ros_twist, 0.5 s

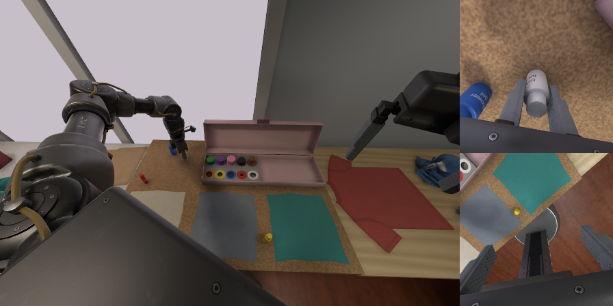R 371 -109 1280, 0 0 -100, 0 -100 0, 110. L 481 540 846, 0 0 -100, -52 -85 0, 28. Base. Head 30 47. Camera 119 40 1462, 59 34 -73, 50 -87 0

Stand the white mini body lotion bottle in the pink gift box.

right_twist: {linear: {x: 0.000, y: 0.000, z: 0.000}, angular: {x: 0.00, y: 0.00, z: 0.00}}
right_gripper: {position: 0.110}
left_twist: {linear: {x: -0.002, y: -0.023, z: 0.115}, angular: {x: 0.00, y: 0.00, z: 0.00}}
left_gripper: {position: 0.021}
cmd_vel: {linear: {x: 0.000, y: 0.000}, angular: {z: 0.000}}
head: {pan: 0.00, tilt: 0.00}
